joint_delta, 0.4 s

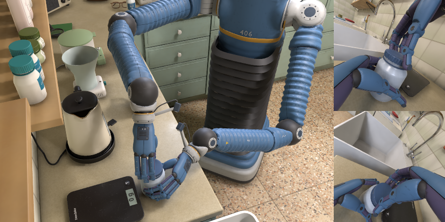R joints 105 22 -90 66 -99 59 -154, 992 -46 938, -2 4 -100, 93 38 -1, 67, tips 15 1 143, 23 82 142, 6 83 142, -10 78 137. L joints 54 9 -35 85 6 -43 98, 989 -68 856, 51 -79 -34, -85 -51 -10, 80, tips 14 2 144, 23 -93 142, 6 -94 142, -11 -97 137. Torso joints 233. Camera 1517 280 1724, -66 -34 -67, -44 90 -2

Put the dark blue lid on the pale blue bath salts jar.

R530468447520348628914483t500517503i499490499m500495500r500500500 L501500500501501499500485t504457501i498535495m500521495r500507500
